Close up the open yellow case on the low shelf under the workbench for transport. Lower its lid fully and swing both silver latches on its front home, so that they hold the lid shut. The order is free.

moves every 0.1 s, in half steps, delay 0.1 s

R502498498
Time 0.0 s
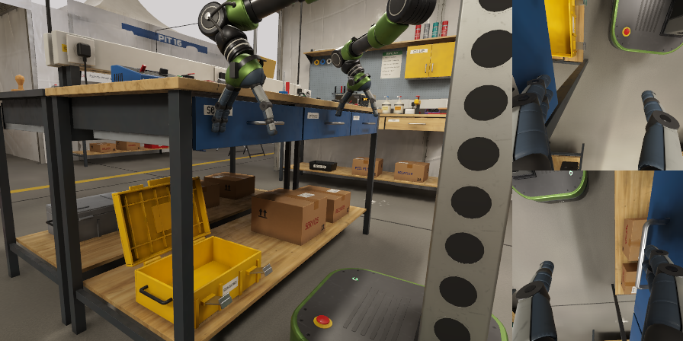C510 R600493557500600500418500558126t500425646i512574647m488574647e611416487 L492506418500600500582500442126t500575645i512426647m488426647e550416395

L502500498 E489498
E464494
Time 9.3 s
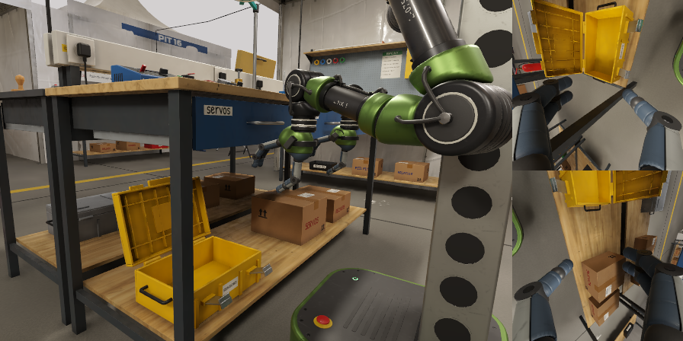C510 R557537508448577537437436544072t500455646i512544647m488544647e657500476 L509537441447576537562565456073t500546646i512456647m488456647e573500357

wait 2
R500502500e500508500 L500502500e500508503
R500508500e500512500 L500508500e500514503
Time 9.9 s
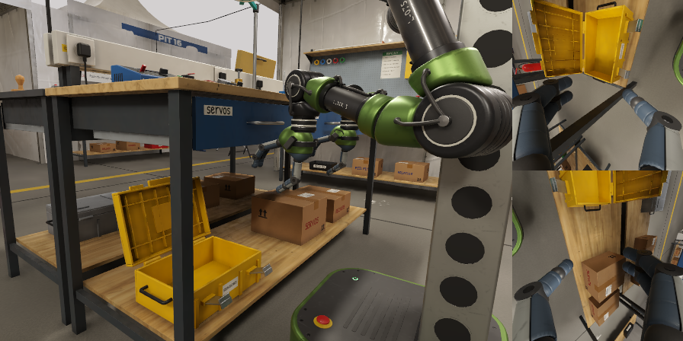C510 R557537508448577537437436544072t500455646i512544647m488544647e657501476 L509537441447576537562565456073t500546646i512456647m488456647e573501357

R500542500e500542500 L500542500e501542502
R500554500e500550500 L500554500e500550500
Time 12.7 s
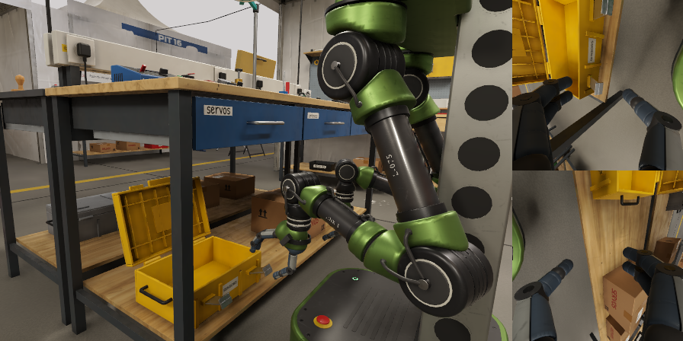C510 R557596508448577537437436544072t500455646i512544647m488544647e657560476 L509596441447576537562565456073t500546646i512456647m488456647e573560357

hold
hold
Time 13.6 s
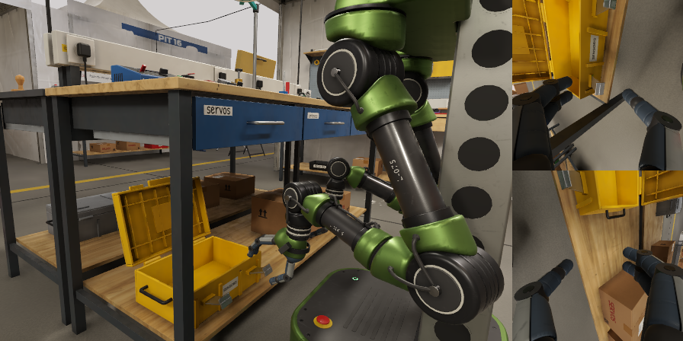C510 R543592508439572533446432549072t500455646i512544647m488544647e646567477 L506600440442571540558570459073t500546646i512456647m488456647e576559354

R380446504481500533500 L483516493510498517500
R379446505481502533500 L481516491511498519500
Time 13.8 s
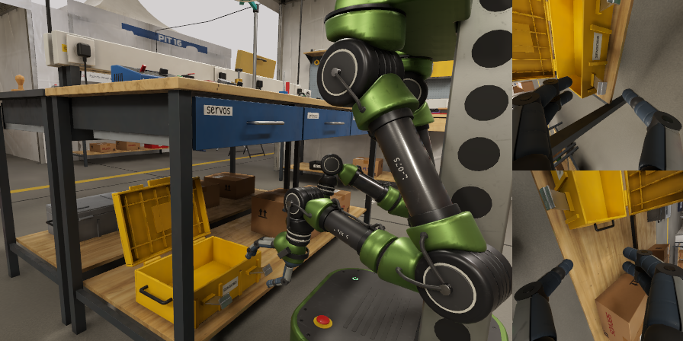C510 R533588508433568529452430553072t500455646i512544647m488544647e638570478 L505601439439567542556574462073t500546646i512456647m488456647e578558352

R379448505481500533500 L481518491511498519500
R379448505481500533500 L480516492513498518500
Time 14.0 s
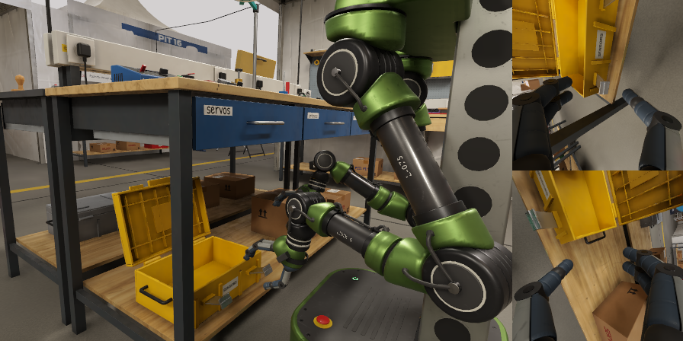C510 R523583509427563526458429556072t500455646i512544647m488544647e631572480 L503602439436563543552578464073t500546646i512456647m488456647e579556350

R380448504481500533500 L483518493512498516500
R380448504481502533500 L483516493512498516500
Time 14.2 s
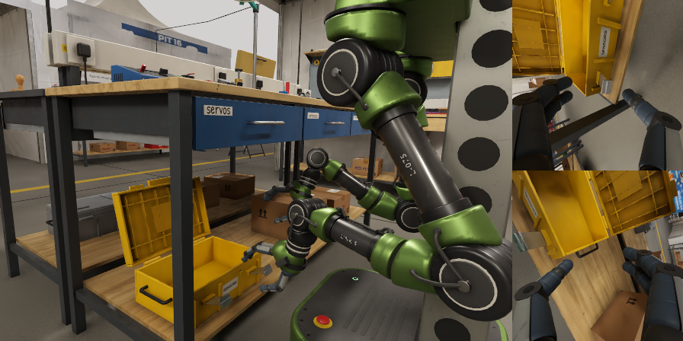C510 R514579509422558523465428560072t500455646i512544647m488544647e623574482 L502604438432558545548581467073t500546646i512456647m488456647e581554349

R380448504481502533500 L483518493512498516500
R380448504481502533500 L481516491510498517500
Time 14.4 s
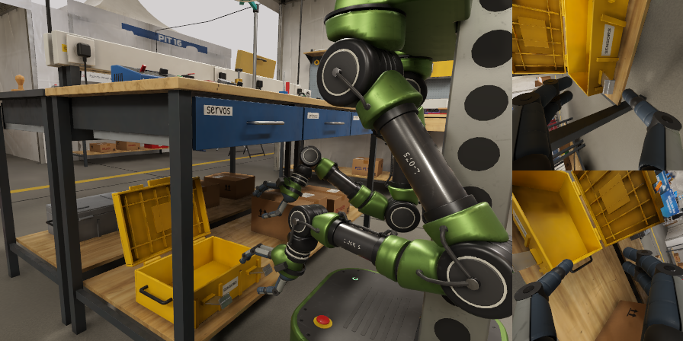C510 R504575509417552521471429564072t500455646i512544647m488544647e617574485 L500605438430554546545584470073t500546646i512456647m488456647e583553349

R380448504481500533500 L481518491510498517500
R380448504481500533500 L481516491512498516500
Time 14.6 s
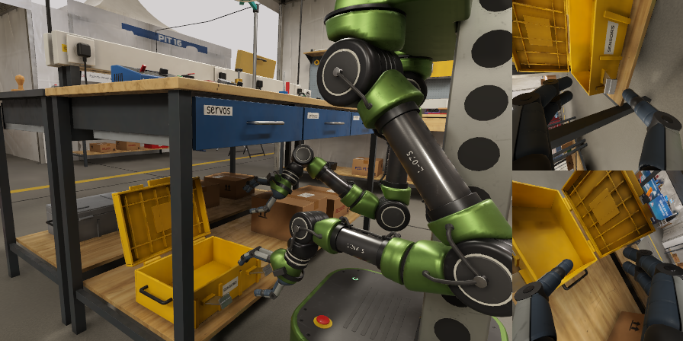C510 R494571509413545519478430568072t500455646i512544647m488544647e610574487 L499606437427549548541587473073t500546646i512456647m488456647e585552348

R379448502483500534500 L483518493513498518500
R379448502483502534500 L483516493513498518500
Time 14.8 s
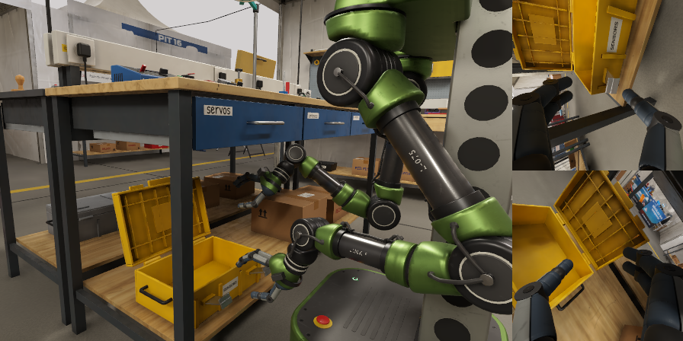C510 R484566510409539517484432571072t500455646i512544647m488544647e604574489 L497607436424544548537590476073t500546646i512456647m488456647e587551349

R379448502483502534500 L481516494511498519500
R380448504481502533500 L483516493512498516500
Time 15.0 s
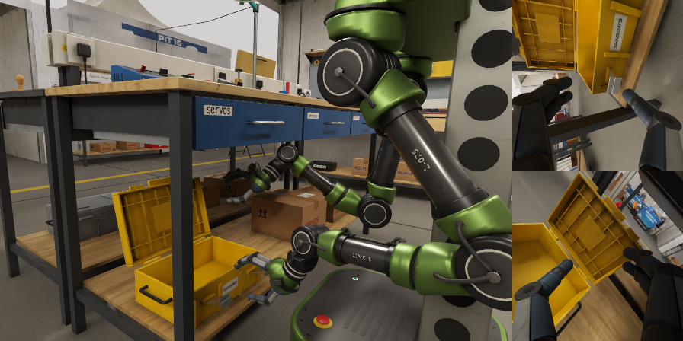C510 R474562510406531515491434575072t500455646i512544647m488544647e598573491 L495609436422539549533592479073t500546646i512456647m488456647e589551350

R380448504481500533500 L483518493512498516500
R379448502481500533500 L481516491512498516500
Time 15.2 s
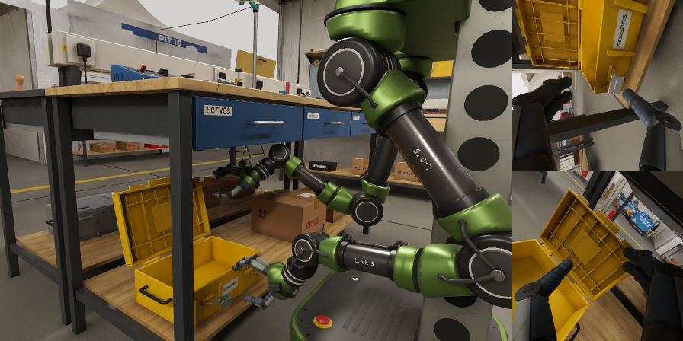C510 R465558510404523515497437578072t500455646i512544647m488544647e591572493 L494610435420533550528594482073t500546646i512456647m488456647e591550351

R381448501483500532500 L481518491510498517500
R386450502483502532500 L483516493510498517500
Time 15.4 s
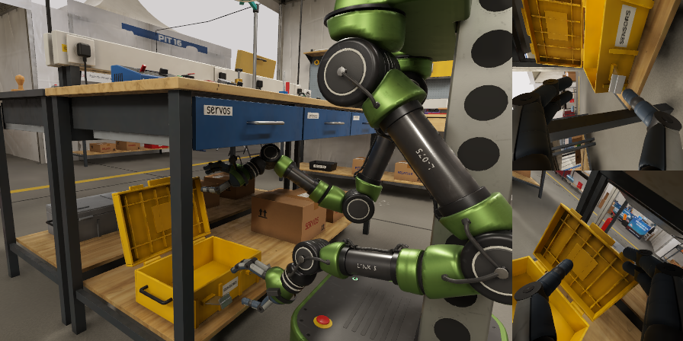C510 R455554510402515514502441581072t500455646i512544647m488544647e585570494 L492611435418528551524596485073t500546646i512456647m488456647e593551353

R418462502 L487512495
L493506497505498507500
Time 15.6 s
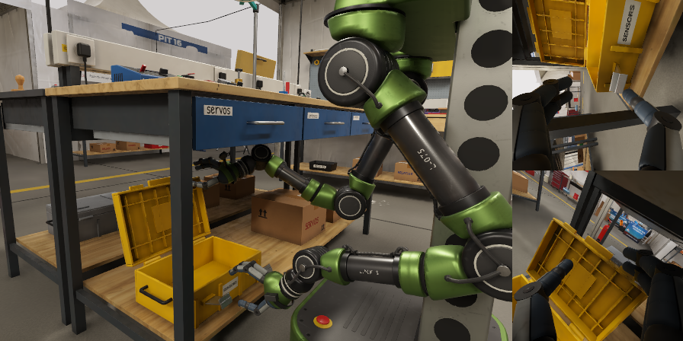C510 R445549511401507513507446584072t500455646i512544647m488544647e578568496 L491612434417523551519597488073t500546646i512456647m488456647e595551356

hold
R497498500500500503500
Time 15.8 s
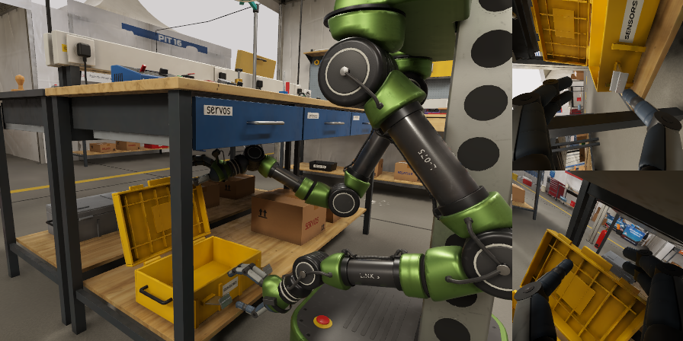C510 R440547511401503514510448585072t500455646i512544647m488544647e575567497 L490613434416520551517598490073t500546646i512456647m488456647e596551358

hold
hold
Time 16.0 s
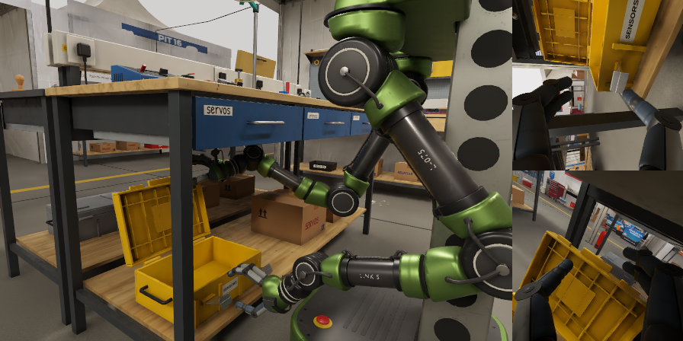C510 R439547511401503514511449585072t500455646i512544647m488544647e574566497 L490613434416519551517598490073t500546646i512456647m488456647e595551357

hold
R476502507507490493500 L500500500
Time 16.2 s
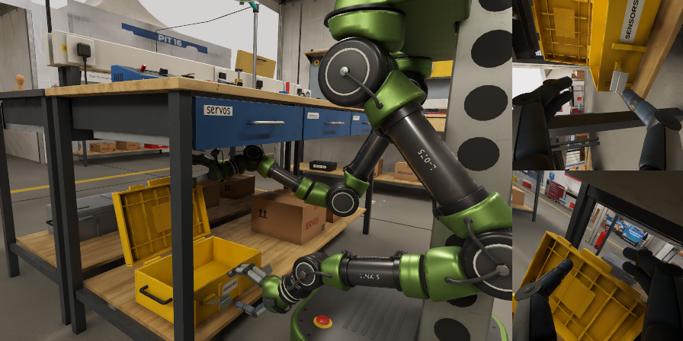C510 R439547511401502514511449585072t500455646i512544647m488544647e574566497 L490613434416519551517598490073t500546646i512456647m488456647e595551357

R450506516512482486500
R425512529512476482500 L498502501
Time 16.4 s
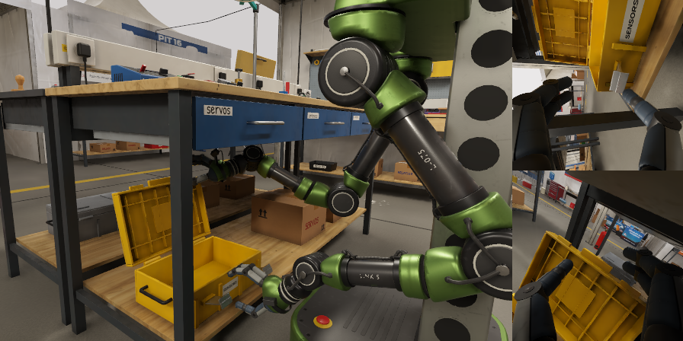C510 R439547511401503513510448585072t500455646i512544647m488544647e574566497 L490613434416519551517598490073t500546646i512456647m488456647e595551357

R417522534508478480500 L498504501
R421530537501482477500 L498504501
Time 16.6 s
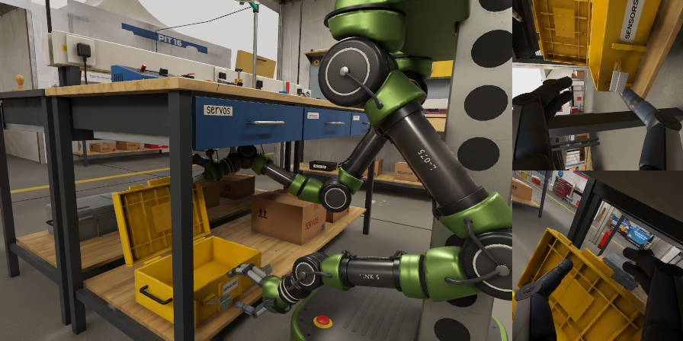C510 R433548512400507507502445583072t500455646i512544647m488544647e567563500 L490613434416520551517598490073t500546646i512456647m488456647e595551357

R428536534497486475500 L497504500
R439540528492488471500 L497504500
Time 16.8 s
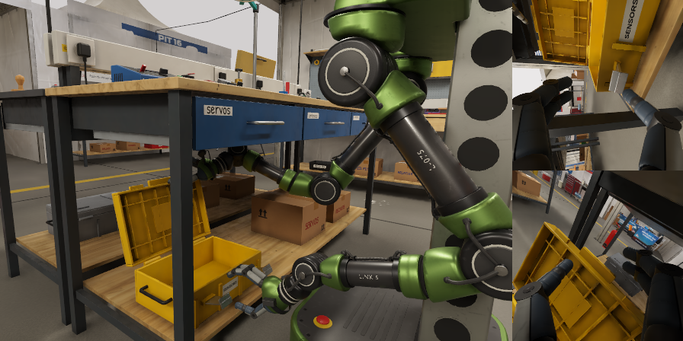C510 R426550515401512501494444582072t500455646i512544647m488544647e559557503 L489614434416520551517598490073t500546646i512456647m488456647e595552358

R447544523491492470500 L498504501
R460542513488496469500 L497502502
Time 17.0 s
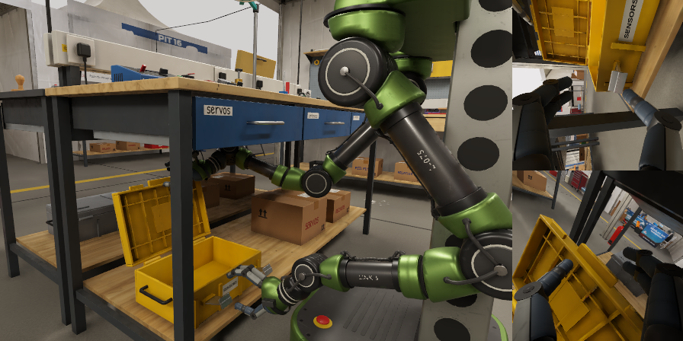C510 R421554518402519498487446583072t500455646i512544647m488544647e553552506 L489614434416520551517598490073t500546646i512456647m488456647e595552358

R475536503488500472500 L497502502
R492524496488502476500 L497502502
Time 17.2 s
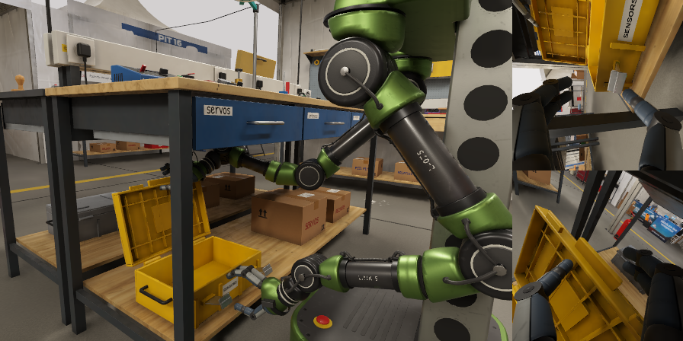C510 R417558519404528495481449584072t500455646i512544647m488544647e548546509 L489615434416520551517598490073t500546646i512456647m488456647e595552359

R504514488491502484500 L498504501
R522500472493504493500 L498504501
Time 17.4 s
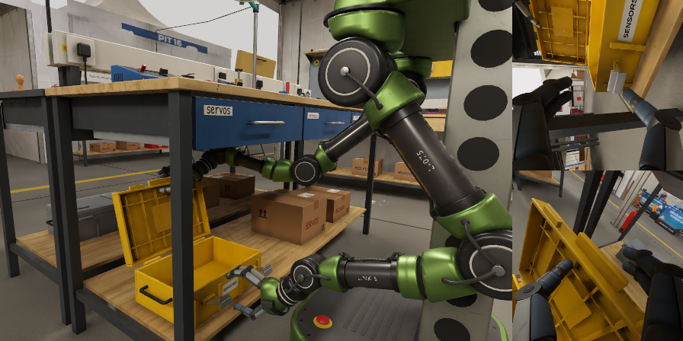C510 R416561519406534494478454586072t500455646i512544647m488544647e545544509 L488615434416520551517598490073t500546646i512456647m488456647e595552359

R539490458494506502500 L498504501
R559484441495506511500 L498504501
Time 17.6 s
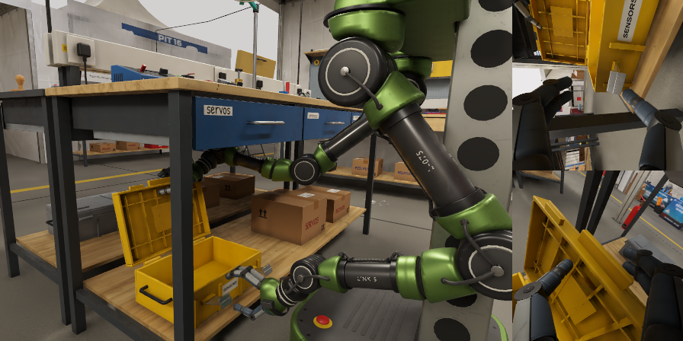C510 R416561518407537494477457587072t500455646i512544647m488544647e545544509 L488615434416520551517598490073t500546646i512456647m488456647e595553359

R575484432499504516500 L498504501
R586488424503502518500m500495500 L498504501
